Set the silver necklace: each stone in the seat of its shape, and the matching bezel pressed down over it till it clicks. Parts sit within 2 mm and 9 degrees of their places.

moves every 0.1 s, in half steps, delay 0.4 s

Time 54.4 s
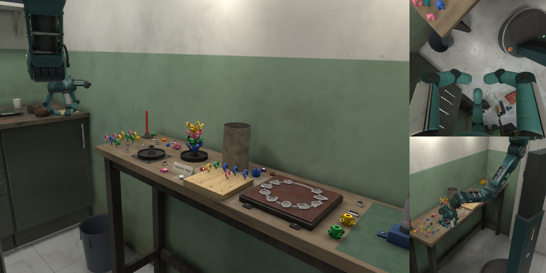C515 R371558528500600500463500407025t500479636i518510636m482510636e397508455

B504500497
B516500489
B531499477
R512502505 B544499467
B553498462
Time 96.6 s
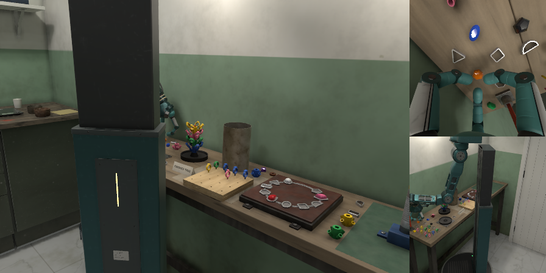C515 R457593589500600500403500526024t500480636i518510637m483510636e445538528

R499530502
R499528502
R499520502
R500510500
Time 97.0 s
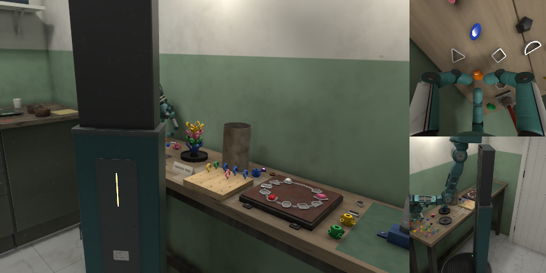C515 R457594590500600500403500523025t500479636i518511637m482510636e445538528

hold
hold
R500502500t500503500i498499500m502499500
Rt500505500i496498500m504498500
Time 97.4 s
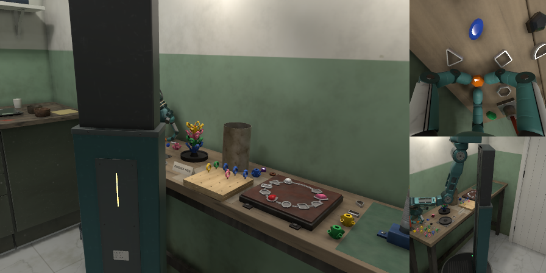C515 R456600590500600500402500521027t500478636i519511637m481511636e445538528

Rt500505500
Rt500504500i496498500m504498500
Rt500501500i498499500m504498500
Rt500499500i499500500m501500500
Rt500501499i497498498m503498498
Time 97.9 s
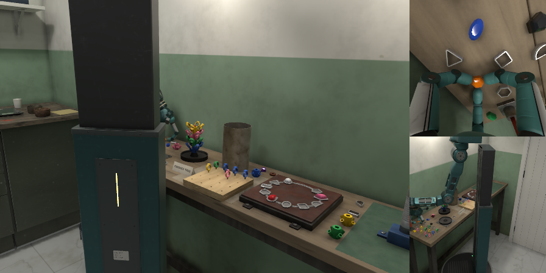C515 R456600590500600500402500521023t500481636i517510636m482510636e445538528

hold
Rt500503499i496498498
hold
Rt500502499
hold
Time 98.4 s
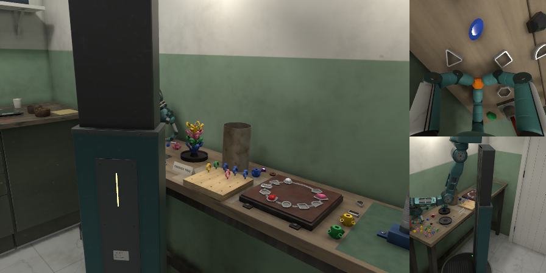C515 R456600590500600500402500521018t500483636i515509636m485509636e445538528

hold
R500490500
R501474498
R508450489504498498500
R519430474506496495500
R538420451511496491500
R555418431517498487500
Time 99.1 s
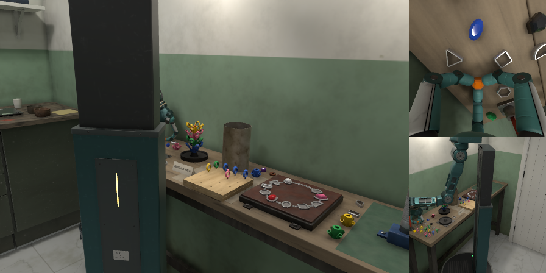C515 R456599590500600500402500521017t500483636i515509636m485508636e445538528

R568418423517500487500
R575422424511504488500
R582426428507510490500
R586430429504516491500
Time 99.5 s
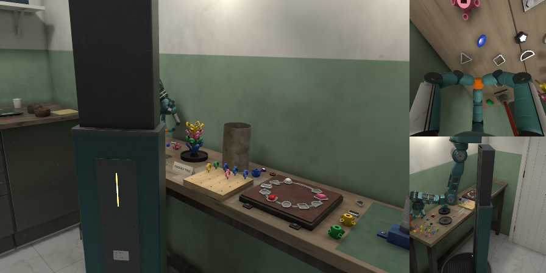C515 R461585584504600505402502519017t500483636i515509636m485508636e446540520

R587438425500520493500
R587448417498526496500
R585464406496532499500
R581476398496536502500
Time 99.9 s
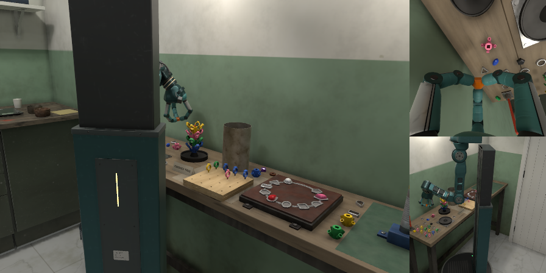C515 R477568568512598515403508523017t500483636i515509636m485508636e447541504

R573486392496542502500
R567492388496546502500
R560494383499548502500
R555496380502550501500
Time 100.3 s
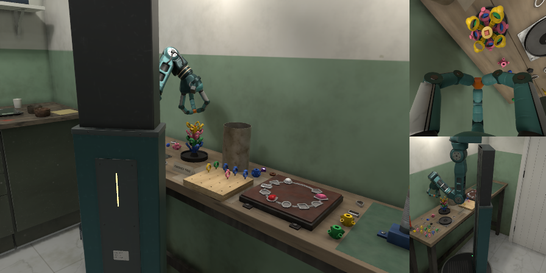C515 R495557550516598512409510540017t500483636i515509636m485508636e446541503

R551496376502554501500
R549500375503556502500
R548508376503558502500
R547520378504560505500
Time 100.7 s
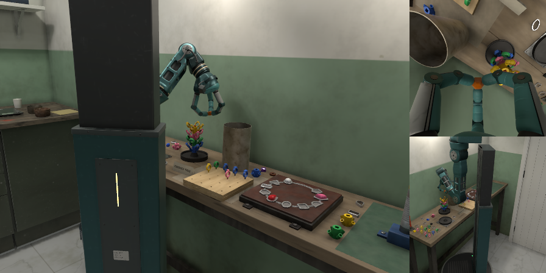C515 R510555526516599506426508567017t500483636i515509636m485508636e447541504

R549536382505562506500
R551550386505564506500
R553562393504568508500
R554568398503570510500
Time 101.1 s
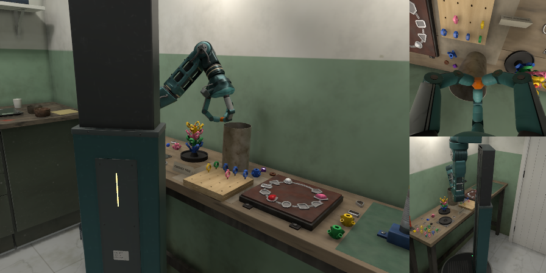C515 R520555499516599504459503591017t500483636i515509636m485508636e454541505

R551570406500572510500
R549568412500574510500
R542558425501570508500
R534548436501564506500
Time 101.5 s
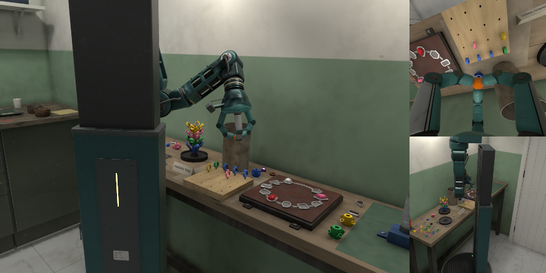C515 R531565475511599502506497600017t500483636i515509636m485508636e468538501

R528542444499562504500i497497498m502498498
R523532455499554504500i497497498m502498498
R519522464500544503500i497497498m502498498
R511514478499530502500i497497498m502498499
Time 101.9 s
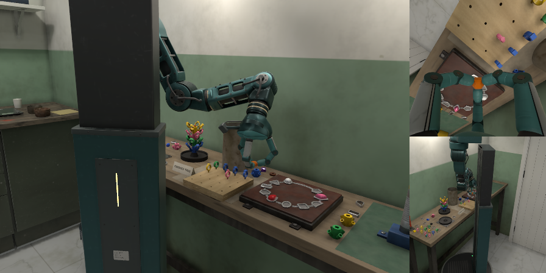C515 R542581455503600501561498579017t500483636i515509636m485508636e490528488

R505508489500516500500i497497498m502498499
R502504497500506500500i497497498m502498499
Ri497497498m502498499
Ri497497498m502497499
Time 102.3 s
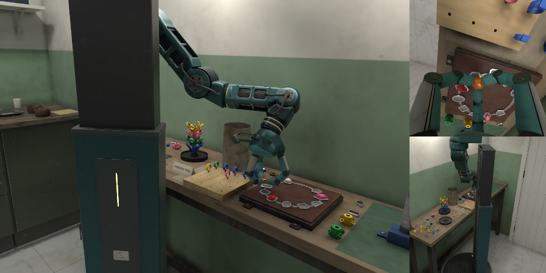C515 R546587445500600500586500552017t500483636i515509636m485508636e502516480

Ri497497498m502497499
Ri497497498m502497498
Ri497497498m502497498
Ri497497498m502497498
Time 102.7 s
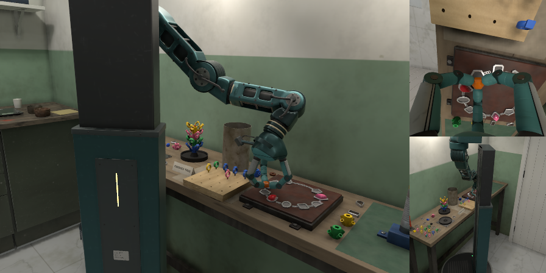C515 R547588445500600500588500547017t500483636i515509636m485509636e504514479

Ri497497498m502498499
Ri497497498m502498499
Ri497497498m502498499
Ri498497498m502497498
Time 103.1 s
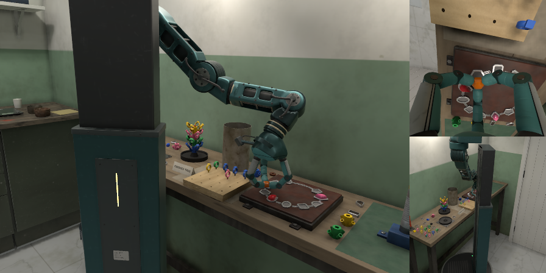C515 R547588445500600500588500548017t500483636i515509636m485508636e504515479

R501500498i498497498m502497498
Ri498497498m502497498
Ri498497498m502497498
Ri498497499m502498499
